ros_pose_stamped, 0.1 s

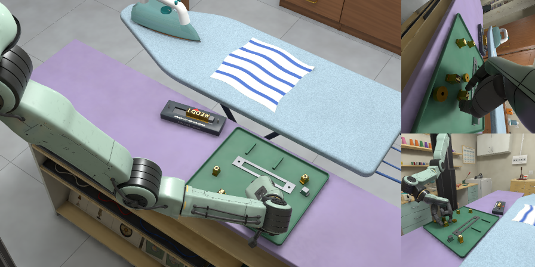R 654 -187 31, 54 6 -84, -6 100 4, 14, tips 20 33 148, 20 79 150, 8 52 90, -13 48 80. Camera 43 -875 1408, 31 57 -76, 87 -49 -1
pose: {position: {x: 0.6540, y: -0.1871, z: 0.0311}, orientation: {x: -0.023, y: 0.959, z: 0.026, w: 0.281}}
gripper: {position: 0.0135}
thumb: {thumb_x: 0.0199, thumb_y: 0.0331, thumb_z: 0.1481}
index: {index_x: 0.0205, index_y: 0.0793, index_z: 0.1498}
middle: {middle_x: 0.0078, middle_y: 0.0521, middle_z: 0.0896}
ring: {ring_x: -0.0134, ring_y: 0.0482, ring_z: 0.0797}

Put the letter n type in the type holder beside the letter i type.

pose: {position: {x: 0.6537, y: -0.1876, z: 0.0312}, orientation: {x: -0.023, y: 0.959, z: 0.024, w: 0.282}}
gripper: {position: 0.0139}
thumb: {thumb_x: 0.0200, thumb_y: 0.0329, thumb_z: 0.1481}
index: {index_x: 0.0208, index_y: 0.0786, index_z: 0.1497}
middle: {middle_x: 0.0077, middle_y: 0.0521, middle_z: 0.0898}
ring: {ring_x: -0.0134, ring_y: 0.0482, ring_z: 0.0798}
